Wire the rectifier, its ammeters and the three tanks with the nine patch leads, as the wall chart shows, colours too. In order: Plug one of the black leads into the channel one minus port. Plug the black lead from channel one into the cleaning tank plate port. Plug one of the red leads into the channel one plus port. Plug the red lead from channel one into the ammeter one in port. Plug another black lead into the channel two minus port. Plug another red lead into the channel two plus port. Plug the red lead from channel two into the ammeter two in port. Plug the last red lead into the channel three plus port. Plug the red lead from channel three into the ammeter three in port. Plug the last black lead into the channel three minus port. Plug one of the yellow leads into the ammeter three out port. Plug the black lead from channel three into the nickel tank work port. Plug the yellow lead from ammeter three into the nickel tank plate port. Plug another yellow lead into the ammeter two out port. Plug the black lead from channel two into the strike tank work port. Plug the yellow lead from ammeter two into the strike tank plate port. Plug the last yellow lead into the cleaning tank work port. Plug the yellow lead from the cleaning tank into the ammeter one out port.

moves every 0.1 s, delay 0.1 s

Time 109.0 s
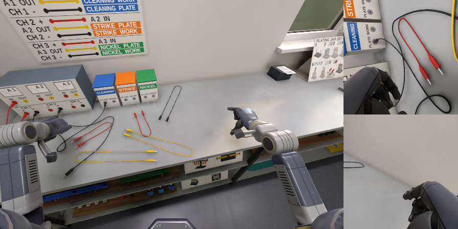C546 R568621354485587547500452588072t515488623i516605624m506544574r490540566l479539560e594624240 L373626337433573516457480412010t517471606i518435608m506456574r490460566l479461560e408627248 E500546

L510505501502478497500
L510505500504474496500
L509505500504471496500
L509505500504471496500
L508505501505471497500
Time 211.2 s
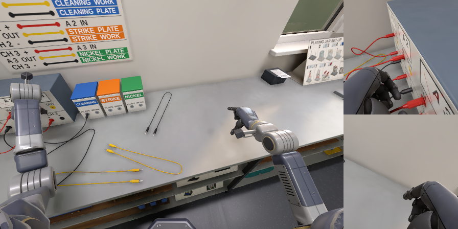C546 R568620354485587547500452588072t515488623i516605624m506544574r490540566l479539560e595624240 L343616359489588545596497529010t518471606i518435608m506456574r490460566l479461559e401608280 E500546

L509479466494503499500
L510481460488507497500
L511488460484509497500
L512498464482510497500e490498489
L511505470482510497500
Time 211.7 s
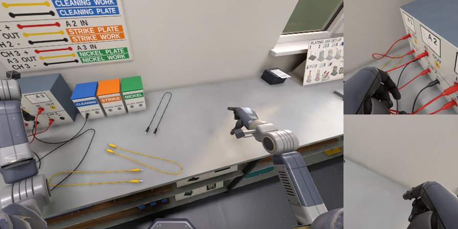C546 R568620354485587547500452588072t515488623i516605624m506544574r490540566l479539560e595624240 L349608340496596529598498519010t518471606i518435608m506456574r490460566l479461559e398610275 E500546

L509508477484509498500
L507510483488507498500
L505511489493504499500
L503509494496502500500
hold
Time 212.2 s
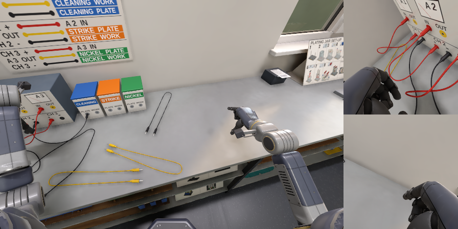C546 R568620354485587547500452588072t515488623i516605624m506544574r490540566l479539560e595624240 L353613329501600507600499507010t518471606i518435608m506456574r490460566l479461559e396611270 E500546

hold
hold
B501498499
B502493500
B504485500
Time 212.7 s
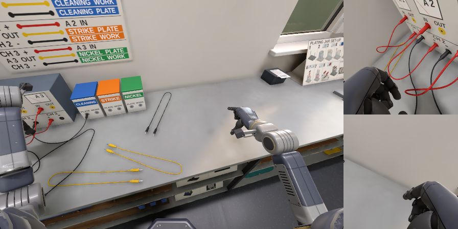C546 R568620354485587547500452588072t515488623i516605624m506544574r490540566l479539560e595624240 L353614329501600506600498507010t518471606i518435608m506456574r490460566l479461559e397612269 E500546

L503498499 B506476500
B509468500
B511461501
B512454501
B513449501
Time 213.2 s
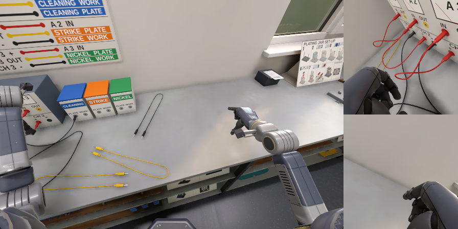C546 R568620355485587547501452588072t515488623i516605624m506544574r490540566l479539560e593624239 L354614329501600506600499507010t518471606i518435608m506456574r490460566l479461559e395612269 E500546

B514444500
B516440500
B517437501
B517436501
B517434501
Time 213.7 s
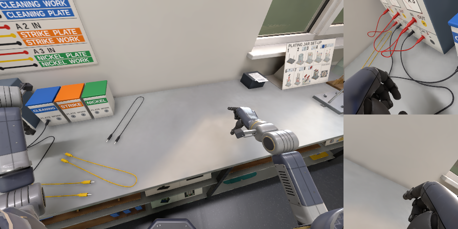C546 R568620354485587547500452588072t515488623i516605624m506544574r490540566l479539560e591624239 L353614329501600506600499507010t518471606i518435608m506456574r490460566l479461559e393612268 E500546

B518434501
B518435501
B517437500
B515440500
B514444501
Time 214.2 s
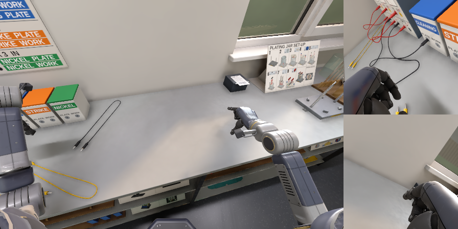C546 R568620354485587547501452588072t515488623i516605624m506544574r490540566l479539560e591624239 L353614329501600506600499507010t518471606i518435608m506456574r490460566l479461559e393612268 E500546

B514449501
B512455501
B510462500
B508468500
B507476500
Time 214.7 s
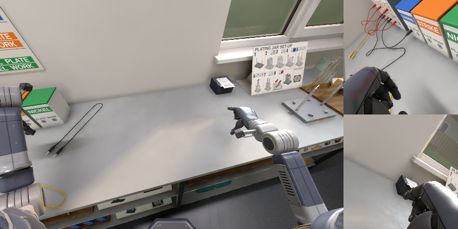C546 R568620354485587547501452588072t515488623i516605624m506544574r490540566l479539560e592624239 L353614329501600506600499507010t518471606i518435608m506456574r490460566l479461559e394612268 E500546

B505484501
B502492500
hold
hold
hold
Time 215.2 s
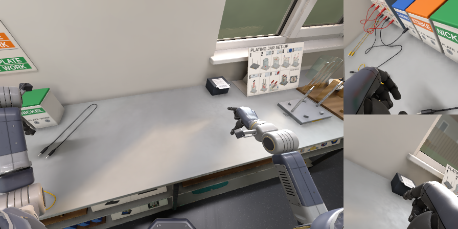C546 R568620354485587547500452588072t515488623i516605624m506544574r490540566l479539560e594624240 L353614329501600506600499507010t518471606i518435608m506456574r490460566l479461559e396612269 E500546

hold
hold
hold
hold
L500501499
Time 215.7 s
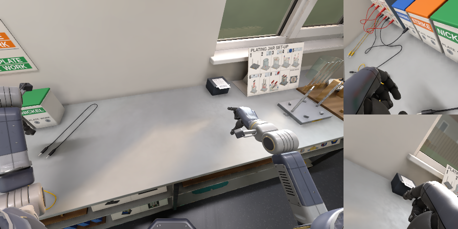C546 R568620354485587547500452588072t515488623i516605624m506544574r490540566l479539560e595624240 L353614329501600506600499507010t518471606i518435608m506456574r490460566l479461559e397612269 E500546

L503508498499501500500
L506517497496502500500
L507523497490506500500
L507525497484509500500
L507523497480511501500
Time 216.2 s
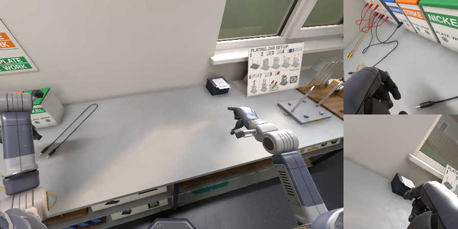C546 R568620354485587547500452588072t515488623i516605624m506544574r490540566l479539560e595624240 L355622328501600495600499500010t518471606i518435608m506456574r490460566l479461559e399614268 E500546

L507520497478512502500
L506517498479511503500
L505515498481510503500
L504513498483509503500
L503512498486508503500e499498501
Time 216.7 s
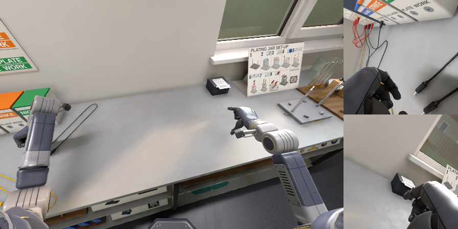C546 R568620354485587547500452588072t515488623i516605624m506544574r490540566l479539560e595624240 L358633325490589455598500478010t518471606i518435608m506456574r490460566l479461559e399614270 E500546

L503510499491506503500e499500499
L502509499495503502500
hold
L501501499
hold
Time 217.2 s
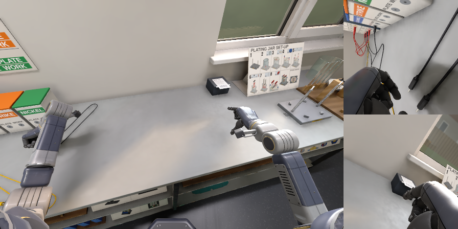C546 R568620354485587547500452588072t515488623i516605624m506544574r490540566l479539560e595624240 L359637325485583447596500473010t518471606i518435608m506456574r490460566l479461559e399614269 E500546

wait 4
L500500498
hold
hold
hold
L501503501495501502500t500498499i500502499
L501508503489501503500t500493498i501507497m500500498r500500498l500500499
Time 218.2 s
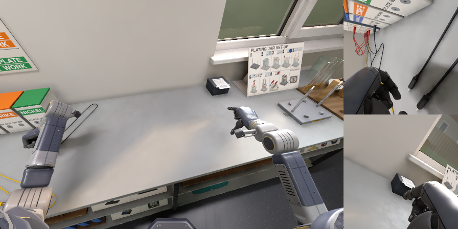C546 R568620354485587547500452588072t515488623i516605624m506544574r490540566l479539560e595624240 L359637325485583447596500473010t518471606i518435608m506456574r490460566l479461559e399614270 E500546

L502512504486501504500t500497499i500503499m500500499r501500500l500501500
L503514504486501504500t501493497i501507497m500500498r500500498l500500498
L502514503489501503500t500503502i500498502m500500501r500500501l500500501
L501512502492501503500t500503502
L501509501496500502500i499496502
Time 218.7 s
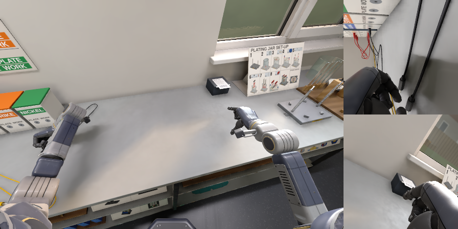C546 R568620354485587547500452588072t515488623i516605624m506544574r490540566l479539560e595624240 L360644326479567429596499471003t518466605i518440606m506456573r490460565l479461559e402612277 E500546

L501506500498500501500
L500504499
L500503499
hold
hold
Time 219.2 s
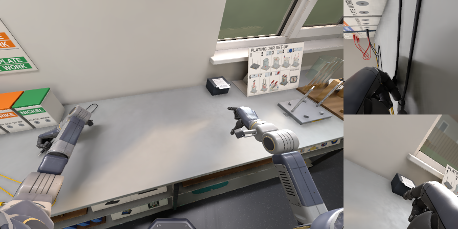C546 R568620354485587547500452588072t515488623i516605624m506544574r490540566l479539560e594624240 L360647326477564427596500471007t517469606i518437607m506456574r490460566l478461560e403612278 E500546

Lt500496500i500504500
Lt501495500
Li501505500
Li501505500
L501501499
